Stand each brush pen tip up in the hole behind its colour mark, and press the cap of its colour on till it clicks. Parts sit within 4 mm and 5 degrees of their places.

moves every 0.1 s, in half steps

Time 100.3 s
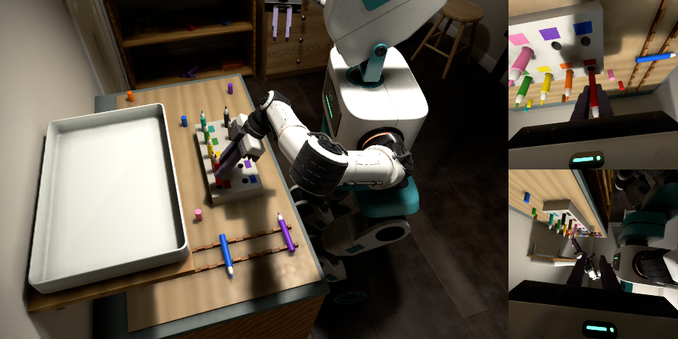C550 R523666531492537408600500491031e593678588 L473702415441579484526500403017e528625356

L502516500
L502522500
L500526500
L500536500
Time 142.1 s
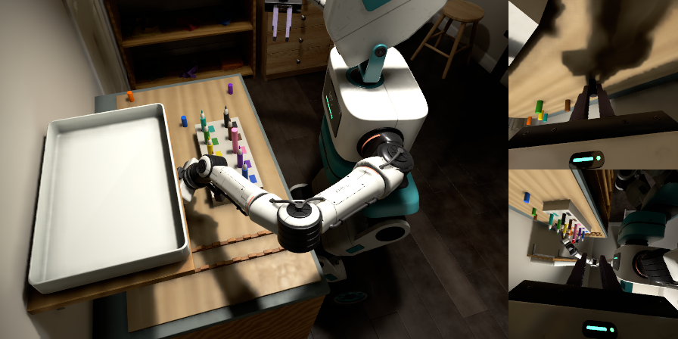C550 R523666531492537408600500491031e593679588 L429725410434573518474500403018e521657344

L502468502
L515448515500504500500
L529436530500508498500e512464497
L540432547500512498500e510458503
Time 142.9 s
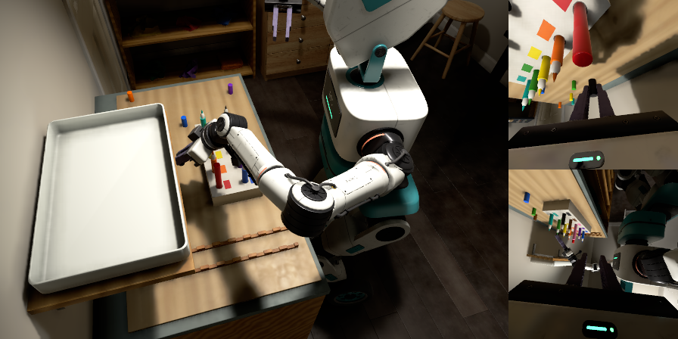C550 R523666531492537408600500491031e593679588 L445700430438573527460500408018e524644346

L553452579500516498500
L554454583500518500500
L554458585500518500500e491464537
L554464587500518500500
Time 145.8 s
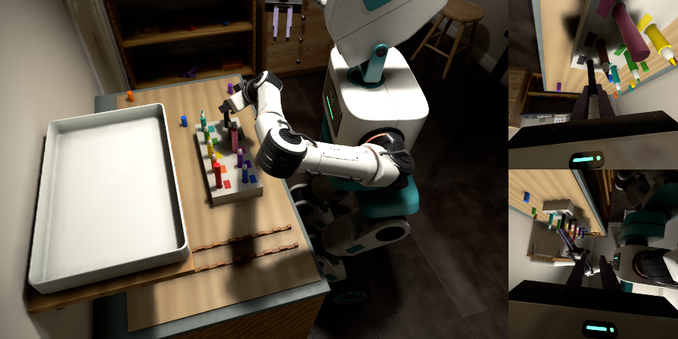C550 R523666531492537408600500491031e593679588 L475698482450571550429500429018e512636375

L502508498495500494521
L502506498
L502504498
hold
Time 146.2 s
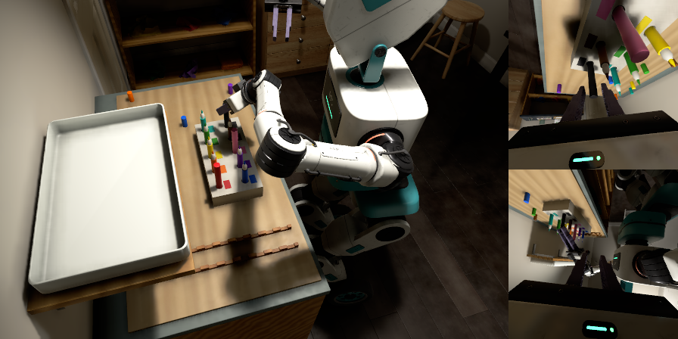C550 R523666531492537408600500491031e593679588 L475699481451573548429500429039e513636375

hold
hold
hold
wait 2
R482518504504500500508 L507484493
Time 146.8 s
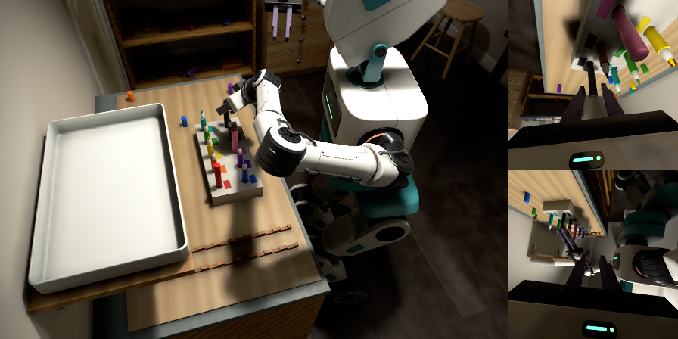C550 R523666531492537408600500491031e593679588 L475699481452573548429500429039e513636375

R463536507510502499500 L514466483
R449550511520504496500 L517452466500496500500
R443558513530504493500 L513448449498492498500
R439560514535506493500 L505456427498484496500e537474448
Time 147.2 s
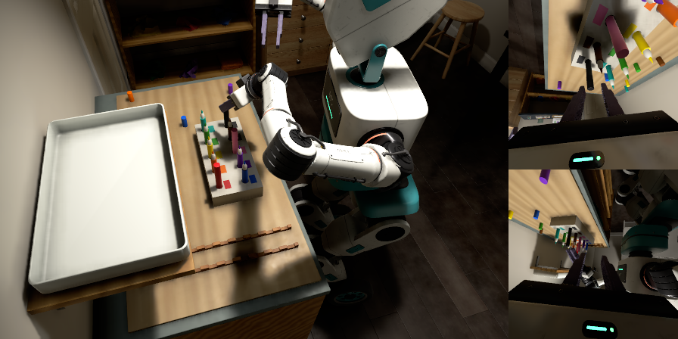C550 R512676534492550414599498490039e586674590 L478690474450574546432500427039e517631368

R437560514538508495500 L496470408497476494500e539480444
R439558514536508495500 L493484396497472494500e539488442
R439560514536506495500 L490492394497470494500e539494442
R439560514536508495500 L490496392496468496500
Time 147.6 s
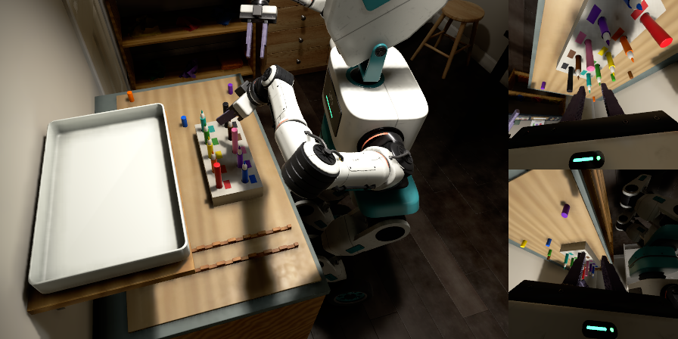C550 R499689537491571431599497484039e575668591 L477685453445576535448501415039e526628355

R439560514536508497500 L490498392496468496500
R441560513536508497500 L492500392498468496500
R443562513536508497500 L492500392498468498500
R445560511532508497500 L492498394498468500500e544508456
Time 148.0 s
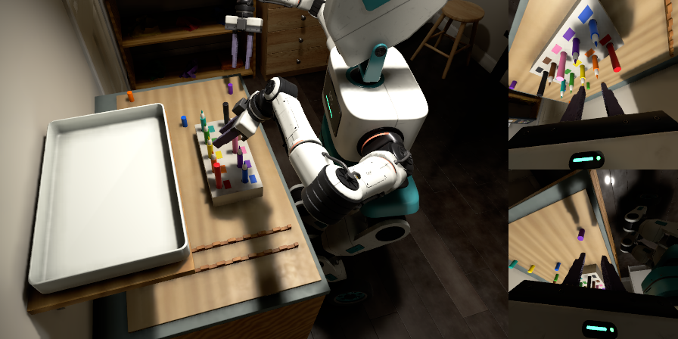C550 R486703540491588453598498478039e562665589 L474685429440578520469501405039e534631343

R451556511528508497500 L490500394498468500500e544510458
R463548507520506498500 L490500392498468500500e543516460
R476538502510502501500 L492500392498468502500e543520460
R488520501504500502500 L492498394498468504500e541522464
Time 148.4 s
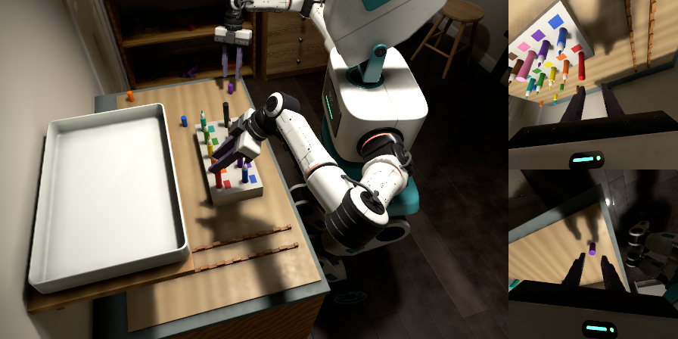C550 R477713542491594466597500474039e554663587 L472684405436577505493500400039e544634333

L492500394498468504500
L492500392498468504500
L492500392499470506500
L493500400499474506500
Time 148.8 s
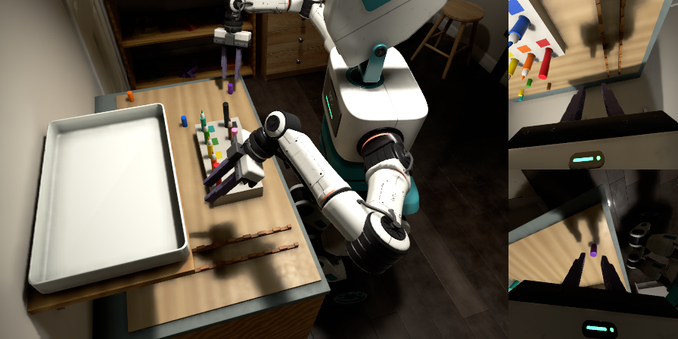C550 R477714542491594467597500474039e553664587 L470684382434575489516500401039e553641325

L494500410498480504500
L494500432498488502500e531520483
L496500454
L498498476
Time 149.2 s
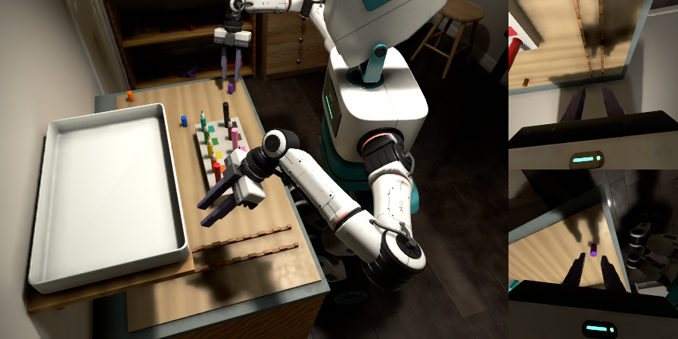C550 R477714542491594467597500474039e553664587 L468684367434573483526500403039e560647321

hold
L500500500
hold
R500504500
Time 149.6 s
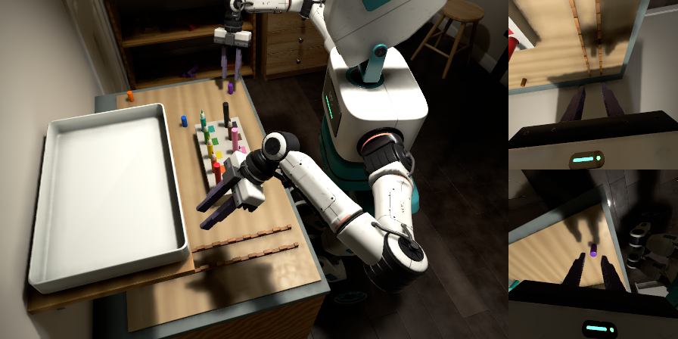C550 R477714542491594467597500474039e554664587 L468684366434573482526500403039e560647321

R498520496
R497538492
R497544490
R497542492
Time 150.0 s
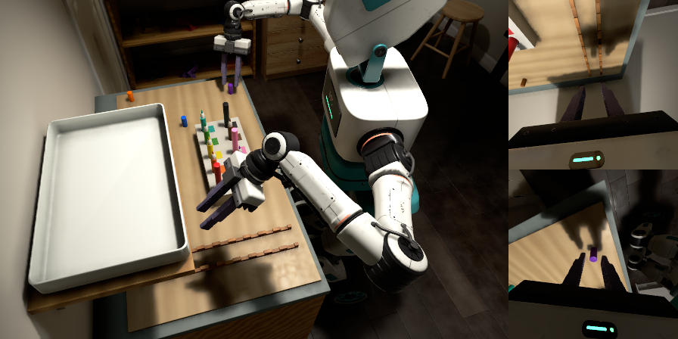C550 R476722540491594467597500474039e553665587 L468684366434573482526500403039e560647321

R497534494
R500522496
R500510498
hold
